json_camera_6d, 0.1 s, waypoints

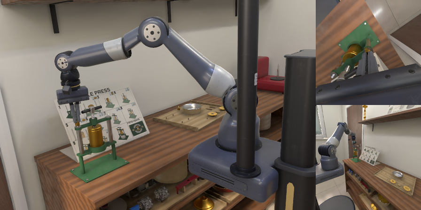R -312 54 1126, 7 95 30, -92 18 -36, 3. Base. Camera 597, -7 -95 -29
{"arm": {"position": [-0.312, 0.054, 1.126], "rotation": [0.392, 0.248, -0.886, -0.917, 0.178, -0.356], "gripper": 0.003}, "base": [0.000, 0.000, 0.000]}

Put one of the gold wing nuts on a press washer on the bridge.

{"arm": {"position": [-0.313, 0.056, 1.126], "rotation": [0.402, 0.244, -0.883, -0.914, 0.174, -0.368], "gripper": 0.013}, "base": [0.000, 0.001, 0.000]}
